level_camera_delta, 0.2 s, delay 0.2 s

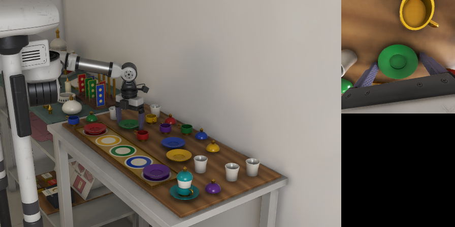R -162 768 1825, 0 100 0, 83 0 -56, 104. Base. Camera 1555, 0 37 93, 100 -1 0

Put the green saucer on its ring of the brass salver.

R500500500500500500481 B500500500
